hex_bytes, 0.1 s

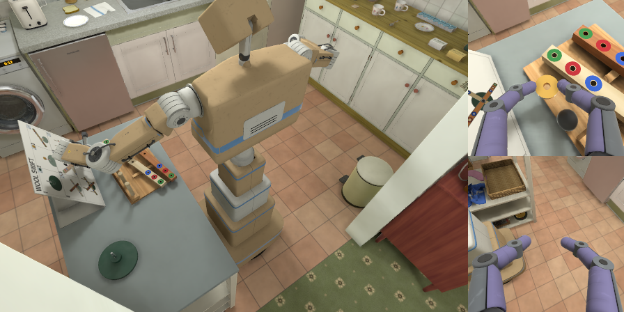R 118 970 1312, -76 65 -10, -13 0 99, 41, tips 0 -29 146, 0 28 147. L -646 1032 817, -7 72 69, 99 0 11, 27, tips 0 23 145, 0 -20 145. Base. Camera 1100, 1 80 60, 100 -1 0

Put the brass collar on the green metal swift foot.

800800800800800800ABE80080080080080080087F7D376D8837F3776E7C8007DE7EB8008337E7800800800
